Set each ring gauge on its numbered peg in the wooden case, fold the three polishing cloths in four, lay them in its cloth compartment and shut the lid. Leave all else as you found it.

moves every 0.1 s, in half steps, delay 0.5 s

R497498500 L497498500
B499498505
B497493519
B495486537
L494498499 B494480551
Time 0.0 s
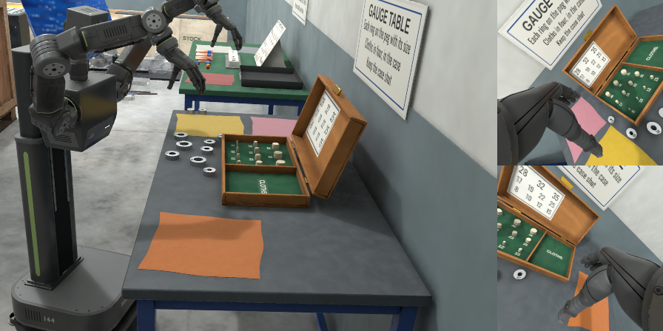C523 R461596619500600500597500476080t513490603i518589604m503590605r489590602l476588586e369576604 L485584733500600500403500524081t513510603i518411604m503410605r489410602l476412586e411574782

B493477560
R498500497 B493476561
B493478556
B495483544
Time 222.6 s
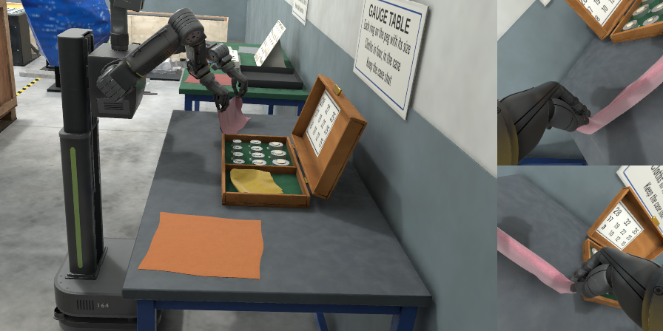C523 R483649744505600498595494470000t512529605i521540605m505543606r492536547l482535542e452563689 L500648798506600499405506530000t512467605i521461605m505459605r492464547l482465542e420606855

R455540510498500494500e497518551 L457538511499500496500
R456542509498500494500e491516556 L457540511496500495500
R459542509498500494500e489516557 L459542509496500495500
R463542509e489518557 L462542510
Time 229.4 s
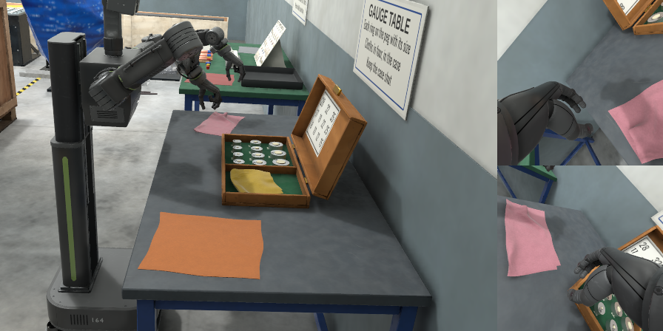C523 R473640724500600501591500542028t513519604i520559605m505560605r492534555l482533550e455566647 L495633813501600500401501513029t513481604i520440605m505440605r492466556l482467550e402609839

L498498497
hold
hold
hold
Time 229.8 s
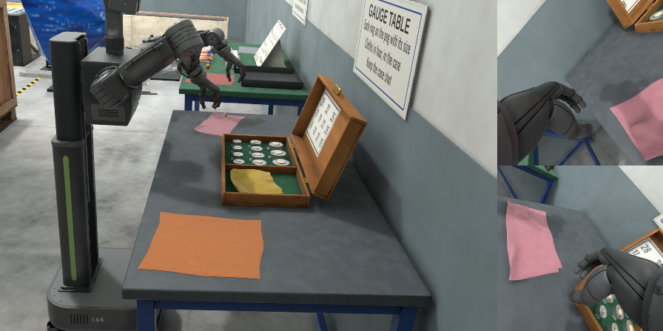C523 R473641727500600500591500542028t513519604i520559605m505560605r492534555l482533550e455566647 L495635816501600499401501513029t513481604i520440605m505440605r492466556l482467550e402609839

hold
R499500506500496500500t500496500i500504500m500504500
R502504516500490500500
R504508535500480500500
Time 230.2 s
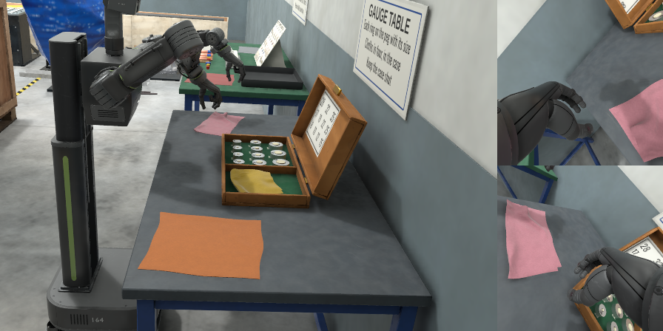C523 R473641727500600500591500542028t513519604i520559605m505560605r492534555l482533550e455566646 L495634815501600500401501513029t513481604i520440605m505440605r492466556l482467550e402609839

R508510549502470499500
R512512560502464499500
R514514566502462499500
R512514567500460500500
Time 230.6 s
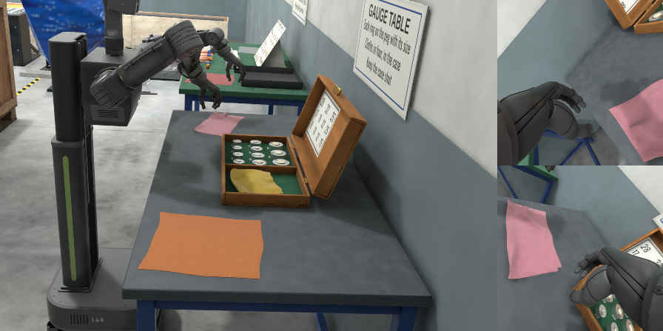C523 R473641727500600500590500543031t513517604i520561605m505561605r492534555l482533550e455567647 L495634815501600500401501513029t513481604i520440605m505440605r492466556l482467550e402609839

R513514568502460499500
R513514568502460499500
R512514567503460500500
R512512564503460500500
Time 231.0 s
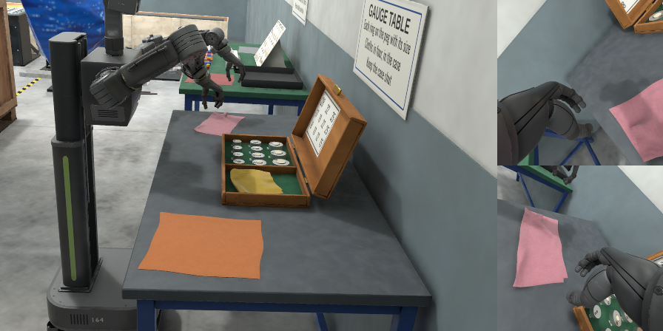C523 R475643738500600499579500561036t513515604i520563605m505563605r492534555l482533550e459571653 L495634815501600500401501513029t513481604i520440605m505440605r492466556l482467550e402609839

R513512561503460500500
R511512553503460498500e516542536
R510516548503460498500e514544534
R509528554502468499500e515556544
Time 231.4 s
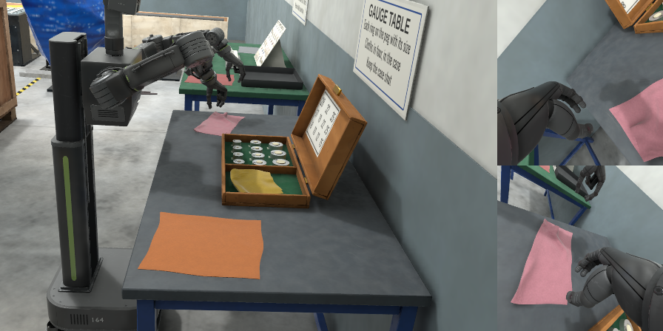C523 R477645749500600499565501576036t513515604i520563605m505563605r492534555l482533550e462576658 L495634815501600500401501513029t513481604i520440605m505440605r492466556l482467550e402609839

R511546565502476499500e518584555
R511564568502484499500e517608560
R511572563502486499500e511612555
R508562545502490499500e505602542
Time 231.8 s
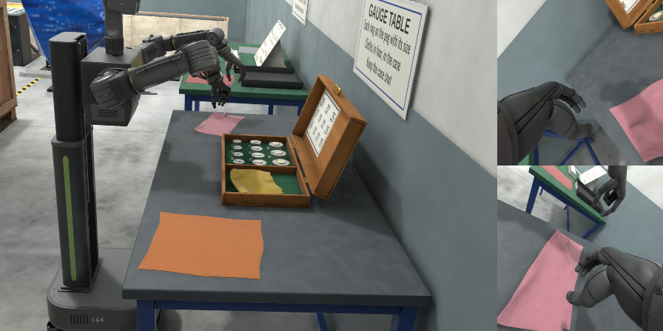C523 R480648759500600499544501590036t513515604i520563605m505563605r492534555l482533550e465583665 L495634815501600500401501513029t513481604i520440605m505440605r492466556l482467550e402609839

R505544529502494499500e500578526
R501524514
hold
hold
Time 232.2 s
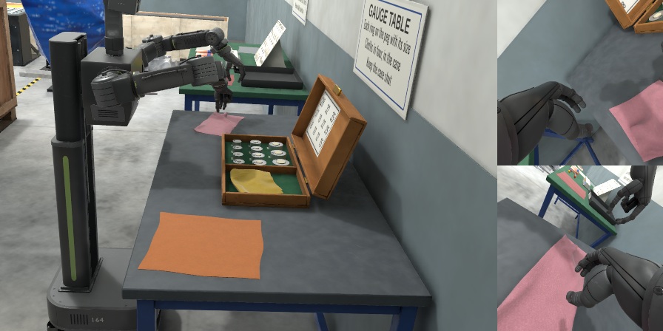C523 R482656771500600499531500595036t513515604i520563605m505563605r492534555l482533550e468596674 L495634815501600500401501513029t513481604i520440605m505440605r492466556l482467550e402609839

hold
hold
R498502497
R498506497e501520502
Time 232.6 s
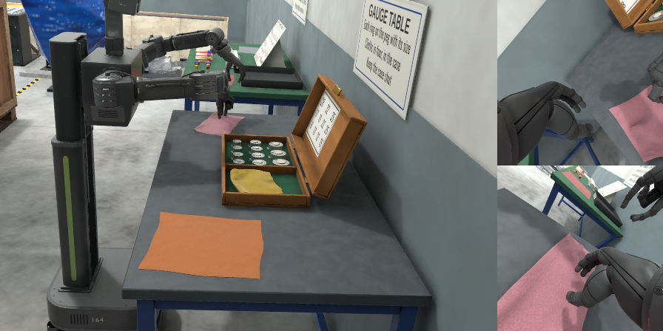C523 R483664776500600500527500596036t513515604i520563605m505563605r492534555l482533550e469610679 L495634815501600500401501513029t513481604i520440605m505440605r492466556l482467550e402609839

R499514498e500530503
R499520498e499536506
R499524498e498534501
R498524497e498532501
R498520497e498530504
R498514497e497526500
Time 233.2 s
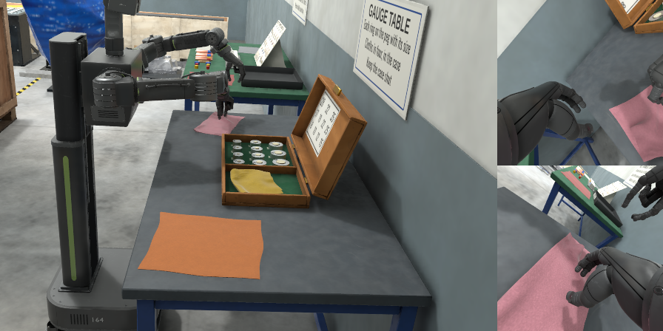C523 R483665776501600500527500596036t513515604i520563605m505563605r492534555l482533550e469613679 L495634815501600500401501513029t513481604i520440605m505440605r492466556l482467550e402609839

hold
hold
hold
hold
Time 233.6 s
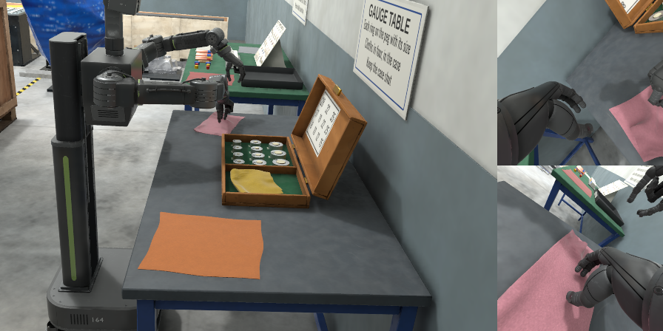C523 R483669776500600500527500596036t513515604i520563605m505563605r492534555l482533550e469617679 L495634815501600500401501513029t513481604i520440605m505440605r492466556l482467550e402609839

R499502498
R499504498
R499506498
R498506497
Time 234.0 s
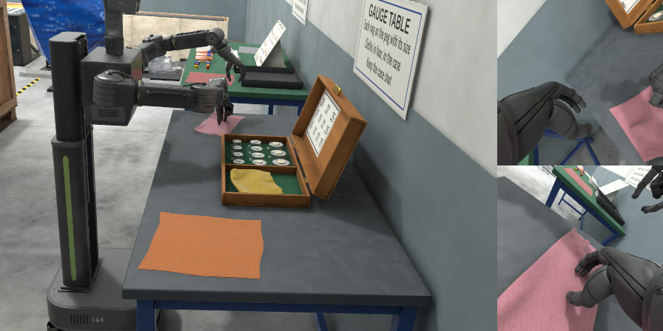C523 R483671776501600500527500596036t513515604i520563605m505563605r492534555l482533550e469620679 L495634815501600500401501513029t513481604i520440605m505440605r492466556l482467550e402608839

R498506497
R498506497
Rt500500501
Ri500501501m500500501
hold
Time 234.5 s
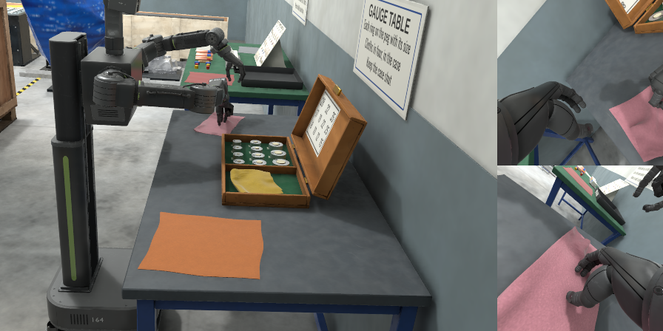C523 R484672776500600500527500596036t513515604i520563605m505563605r492534555l482533550e468620679 L495634815501600500401501513029t513481604i520440605m505440605r492466556l482467550e402608839

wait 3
R499506498t500506500i500494500m500495500
hold
Ri500493500m500495500
R498504497t500506500i500493500m500494500
Rt500506500i500493500m500495500
Rt500506499i500492499m500494499
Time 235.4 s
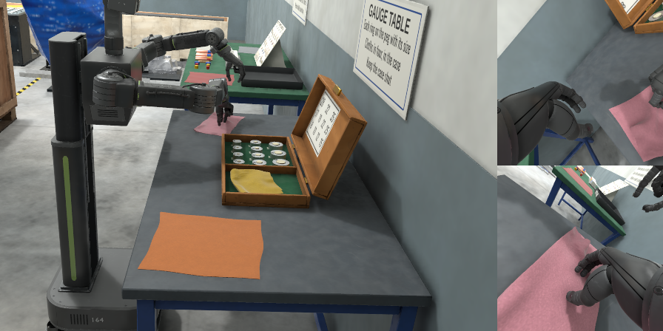C523 R483671776501600500527499596035t512515605i520563606m505563605r492534555l482533550e468621679 L495634815501600500401501513029t513481604i520440605m505440605r492466556l482467550e402608839

Rt501507499i500492499m500494499
Rt501507500i500493500m500495500
Ri500494500m500496500
Rt500506500i499494500m500496501
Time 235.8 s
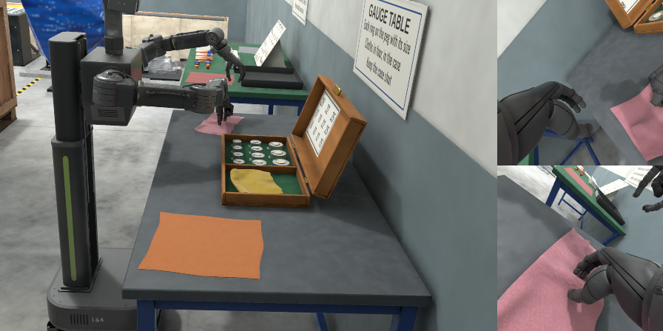C523 R483671776501600500527500596022t512521605i520555606m505556606r492534555l482533550e468620679 L495634815501600500401501513029t513481604i520440605m505440605r492466556l482467550e402608839

R499506498t500508499m500495500
Rt500504499i499497499m500495500
Rm500494500
R498504497m500494500
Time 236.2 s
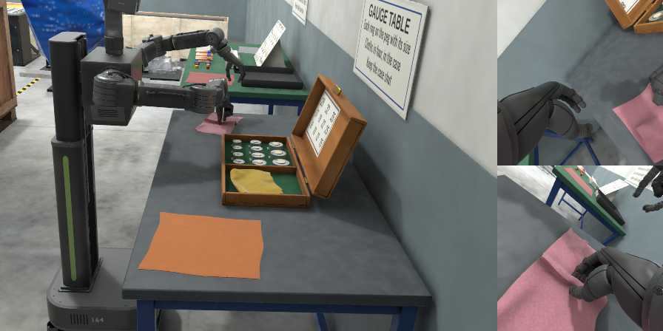C523 R483671776501600500527500596011t512525605i521548606m505550605r492534555l482533550e468620679 L495634815501600500401501513029t513481604i520440605m505440605r492466556l482467550e402608839

Rm500493499
Rt501510498i499495499m500497498
R498506497t502521493i498490496m499493495r500500498l500501498
Rt503530487i497486494m499489492l500500498
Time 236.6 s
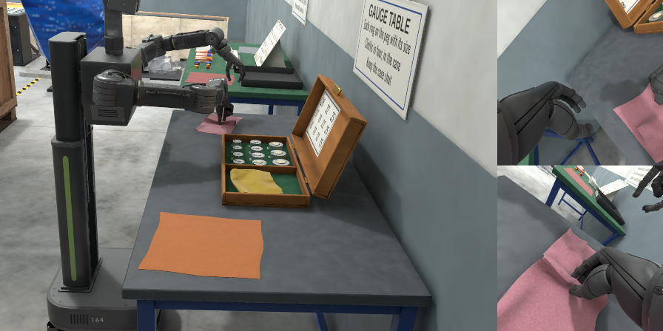C523 R483671776501600500527500596009t512525606i520547607m505546606r492534555l482533550e468620679 L495634815501600500401501513029t513481604i520440605m505440605r492466556l482467550e402608839

Rt504531485i496485493m498486491r500500497l501500498
Ri495486493l501500498
Ri494488494m499486491r500500498
Ri495486494r500500498l500500498
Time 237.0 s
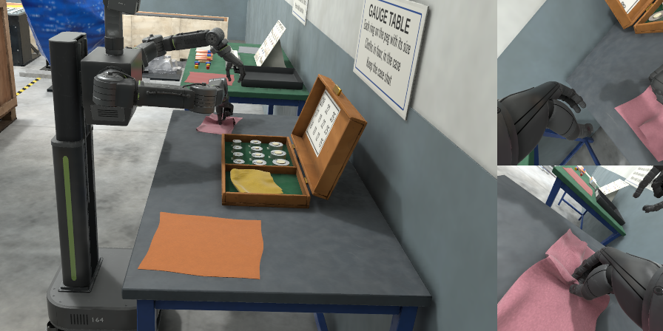C523 R483671776501600500527500596002t513528605i520544606m505542606r492534555l482533550e468620679 L495634815501600500401501513029t513481604i520440605m505440605r492466556l482467550e402608839

Ri496486493r500500498l500500498
Rt504531485i497485493r500500498
Rm498485491r500500498l500500498
Rr499501498
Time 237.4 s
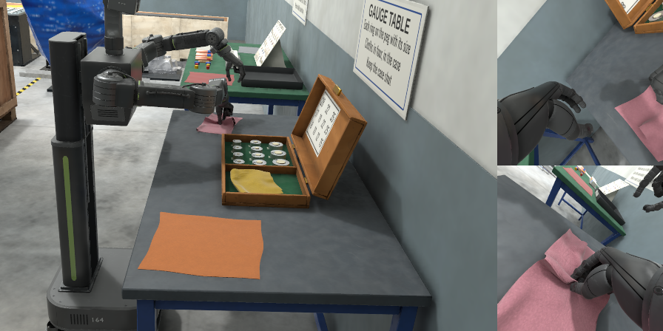C523 R483671776501600500527500596000t513530605i520542605m506542605r492534552l483533547e468620679 L495634815501600500401501513029t513481604i520440605m505440605r492466556l482467550e402608839

Rl500501499
Rl500501499
Rr500501499
Rl500501499
Rr500501499
Rr500501499
hold
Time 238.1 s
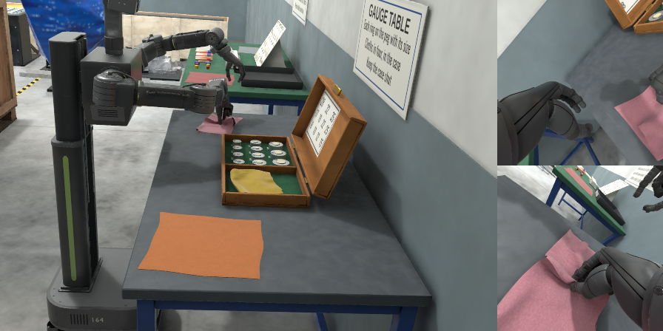C523 R483671776501600500527500596000t512530605i519542605m505542605r492535548l482534543e468620679 L495634815501600500401501513029t513481604i520440605m505440605r492466556l482467550e402608839

hold
R499492498
R500482497r500501500
R500458497
R498436497
R498418497
R498412497
R496410495
R495410494500502500500
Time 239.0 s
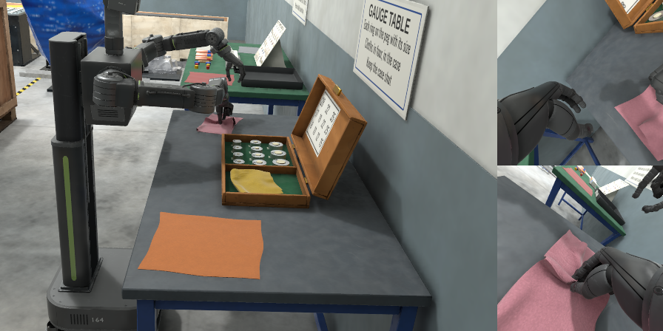C523 R483671776500600500527500596000t512530605i519542605m505542605r492536547l482535543e468620679 L495634815501600500401501513029t513481604i520440605m505440605r492466556l482467550e402608839

R494410492500506500500
R494410489498508501500e493434498
R494412487500508503500e492430499
R495412481500508500500
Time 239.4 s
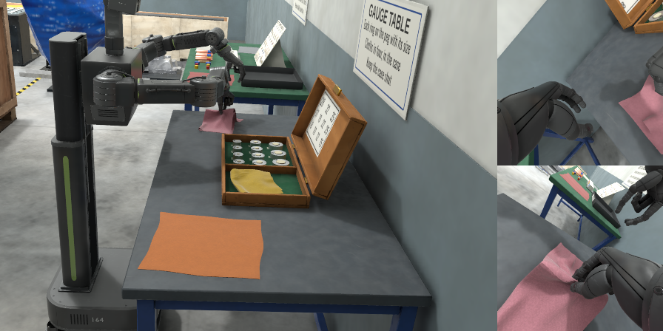C523 R484658776501600500527500596000t512529605i519542605m505542605r492536547l482535543e469613679 L495634815501600500401501513029t513481604i520440605m505440605r492466556l482467550e402608839

R500422467500508500500e491436476
R504432451500510500500e493440459
R510452436501516502500
R516470426500524500500
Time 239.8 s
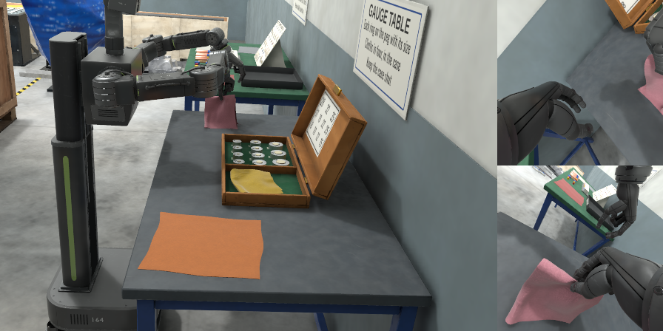C523 R483642775500600500530500595000t512529605i519542605m505542605r492536547l482535543e469604678 L495634815501600500401501513029t513481604i520440605m505440605r492466556l482467550e402608839

R518486420498526501500
R520494415498524501500
R519496414498520501500
R520496413500520500500
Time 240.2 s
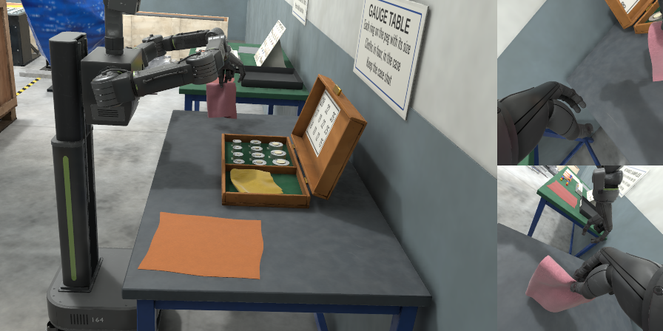C523 R483629770500600500535500594000t512529605i519542605m505542605r492536547l482535543e467592674 L495634815501600500401501513029t513481604i520440605m505440605r492466556l482467550e402608839

R520496413500518500500
R519498411498518501500
R522498411498518501500
R522498411498520501500i497485493
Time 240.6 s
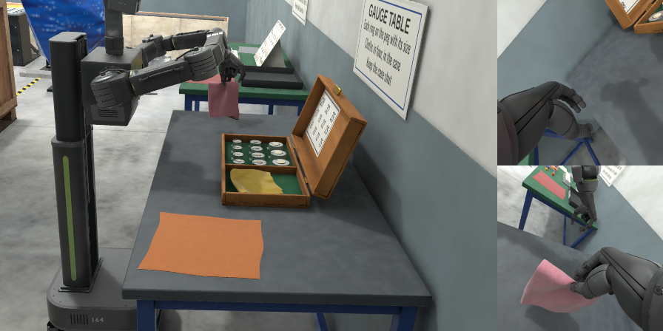C523 R486625757500600500548500588000t512529605i519542605m505542605r492536547l482535543e467587661 L495634815501600500401501513029t513481604i520440605m505440605r492466556l482467550e402608839

R520496413500520500500
R520496413500520500500
R520498413498520501500e478498436
R520498413498518501500t505532484
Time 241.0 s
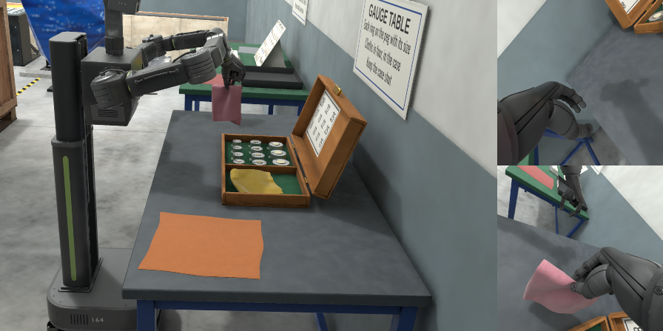C523 R490624742500600500558500582000t512529605i519542605m505542605r492536547l482535543e467586648 L495634815501600500401501513029t513481604i520440605m505440605r492466556l482467550e402608839

R520498413497518500500
R520496413499518498500
R520496413500520500500
R519498411500522500500
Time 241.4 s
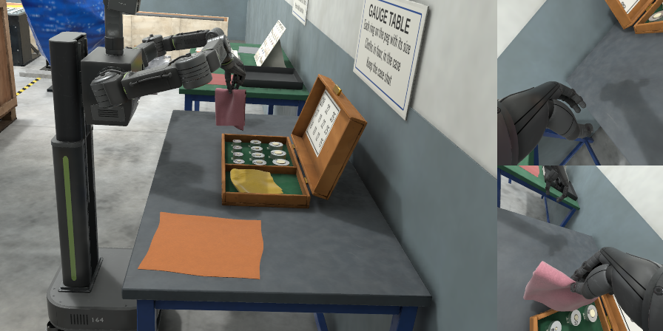C523 R494624727500600501567500574000t512529605i519542605m505542605r492536547l482535543e464587635 L495634815501600500401501513029t513481604i520440605m505440605r492466556l482467550e402609839

R522498411498524501500
R522498411498524501500
R523498413498526501500
R524498415499526498500e468504459
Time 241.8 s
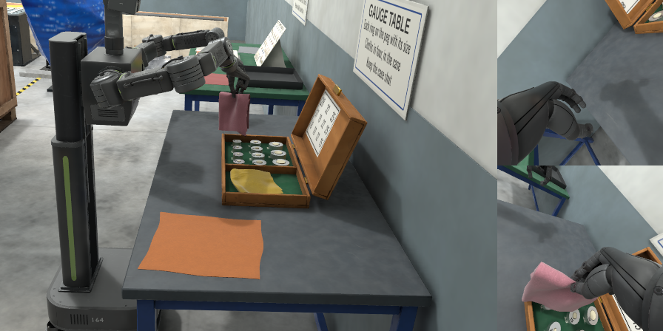C523 R498624712500600500575500566000t512529605i519541605m505542605r492536547l482535543e459587623 L495634815501600500401501513029t513481604i520440605m505440605r492466556l482467550e402608839

R527498415499524498500
R527498415499522498500
R529500414500520497500
R530500415500520497500
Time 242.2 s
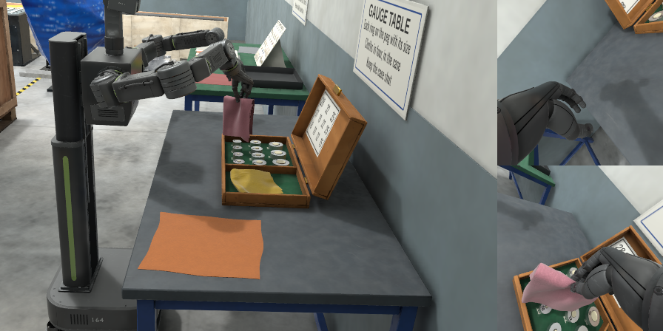C523 R502624696499600500583500555000t511529605i519541605m505542606r492536547l482535543e454590614 L495634815501600500401501513029t513481604i520440605m505440605r492466556l482467550e402608839

R530500415500518497500
R531500417500518497500
R532500418499518496500
R535500419499518496500
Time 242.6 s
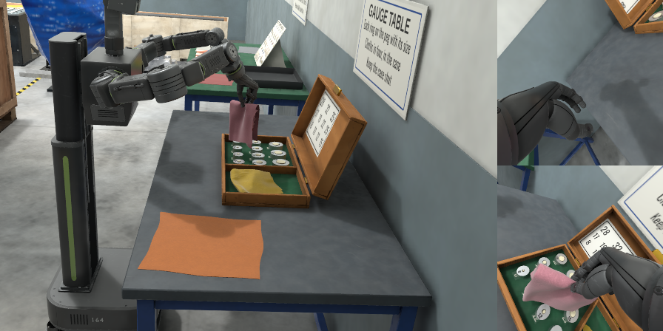C523 R507624681500600500591500542000t511529605i519541605m505542606r492536547l482535543e448591606 L495634815501600500401501513029t513481604i520440605m505440605r492466556l482467550e402609839

R535502419500518497500e483506485
R535502419500518497500
R536502420499520496500
R538502422499520496500
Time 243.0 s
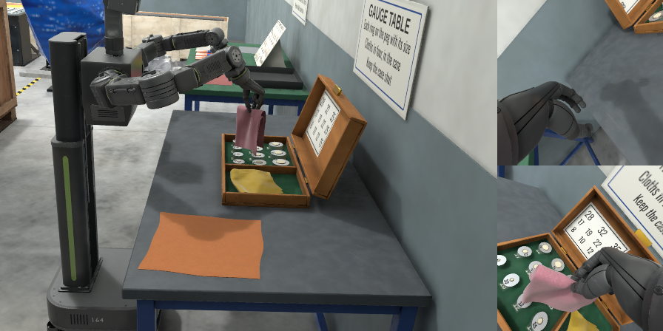C523 R514624665502600501595498530000t511529605i519541605m505542606r492536547l482535543e442595600 L495634815501600500401501513029t513481604i520440605m505440605r492466556l482467550e402609839

R539502421499520496500
R539502421499522496500
R539502421499522496500
R538504422499522496500
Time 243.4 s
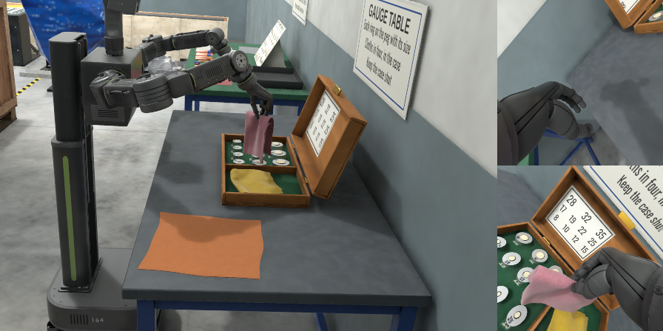C523 R520624651503600501598497520000t511529605i519541605m505542606r492536547l482535543e439596597 L495634815501600500401501513029t513481604i520440605m505440605r492466556l482467550e402609839

R536504423499522496500
R535502429499520496500
R528500442499516496500
R519500459500512497500
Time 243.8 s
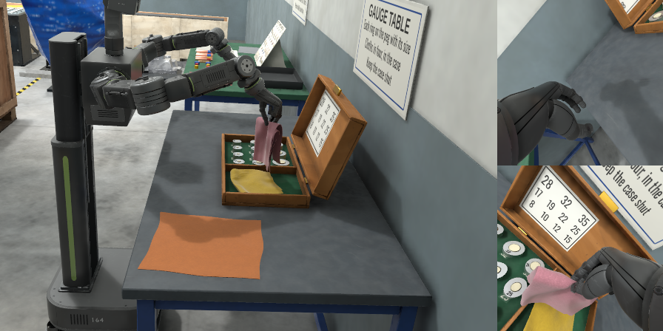C523 R527625638505600500599495509000t511529605i519541605m505542606r492536547l482535543e439597596 L495634815501600500401501513029t513481604i520440605m505440605r492466556l482467550e402609839

R508500478
hold
hold
hold
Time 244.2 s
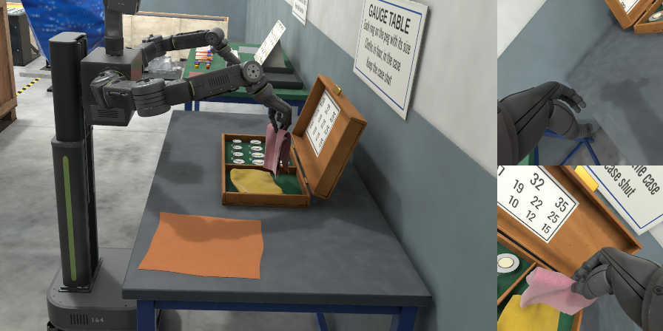C523 R534626625507600499600493496000t510529605i519541605m505542606r492536547l482535543e439598596 L495634815501600500401501513029t513481604i520440605m505440605r492466556l482467550e402609839

hold
hold
R498498501
hold
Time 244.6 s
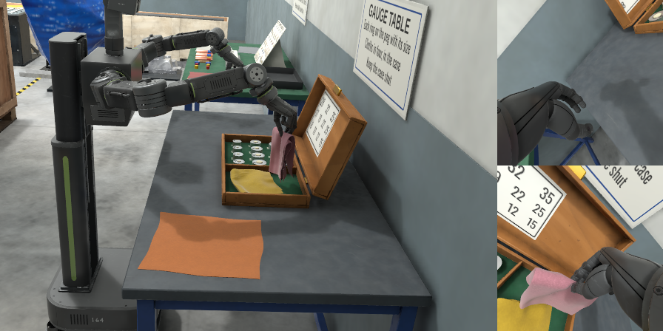C523 R537626620508600499599492491000t510529605i519541605m505542606r492536547l482535543e440599597 L495634815501600500401501513029t513481604i520440605m505440605r492466556l482467550e402609839

hold
hold
hold
hold
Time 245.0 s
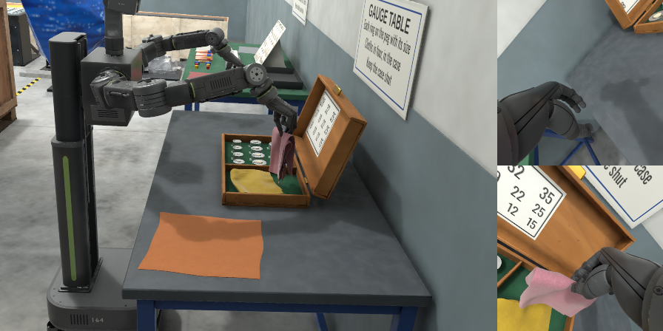C523 R537626620508600499599492491000t510529605i519541605m505542606r492536547l482535543e440599597 L495634815501600500401501513029t513481604i520440605m505440605r492466556l482467550e402609839

hold
hold
hold
hold
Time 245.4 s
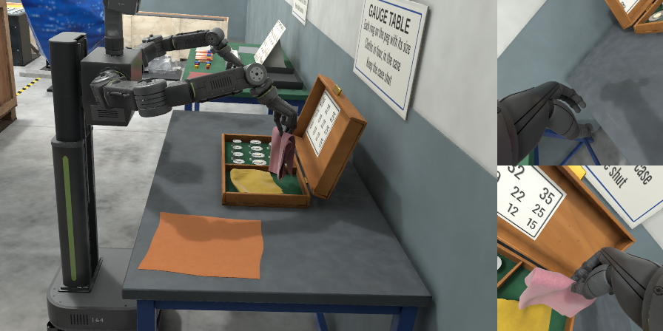C523 R537626620508600499599492491000t510529605i519541605m505542606r492536547l482535543e440599597 L495634815501600500401501513029t513481604i520440605m505440605r492466556l482467550e402609839

hold
R501502502500502500500
R508506504500504500500
R519514505499510498500
R528522506500514497500e523494520
R522530505500516497500e521498517
R508534507499516496500
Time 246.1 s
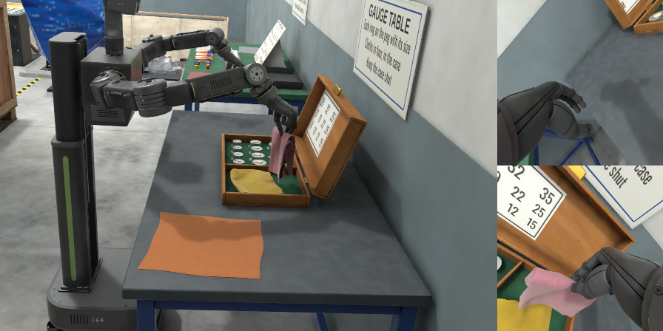C523 R537626620508600499599492491000t510529605i519541605m505542606r492536547l482535543e440599597 L495634815501600500401501513029t513481604i520440605m505440605r492466556l482467550e402609839

R482530504499512496500
R462526500499506496500
R452520497499502496500
R448520495499500496500
